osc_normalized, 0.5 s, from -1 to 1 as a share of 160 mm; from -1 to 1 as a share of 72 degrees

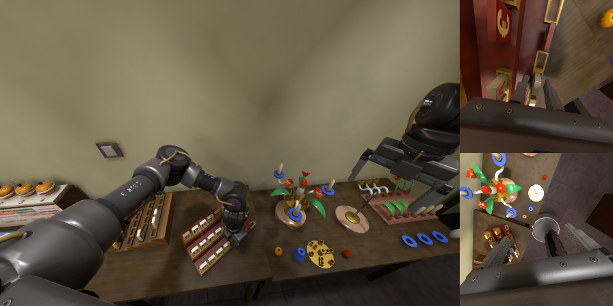R 450 -290 467, 0 0 -100, -59 -80 0, 110. L 422 68 55, 0 0 -100, -61 -79 0, 31. Camera 134 19 773, 76 17 -62, 22 -97 0

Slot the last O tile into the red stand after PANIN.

[0.000, 0.000, 0.000, 0.000, 0.000, 0.000, -1.00, -0.011, 0.059, 0.456, -0.001, -0.001, 0.003, 0.43]
